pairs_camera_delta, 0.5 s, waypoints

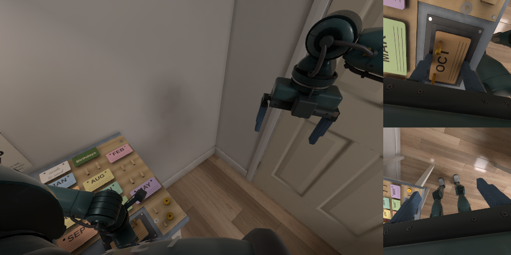R 219 10 418, 0 73 68, 94 24 -25, 110. L -190 329 535, 0 73 69, 65 52 -55, 57. Base. Head 20 43. Camera 628, 0 -73 -68

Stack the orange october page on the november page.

R: position x=+0 y=+0 z=+0 | L: position x=+0 y=+0 z=+0 rotation rx=+0.0 ry=-0.3 rz=+0.4 grip=+15 | base forward=+0 left=+0 turn_left=+0.0 | head pan=-0.1 tilt=+0.0
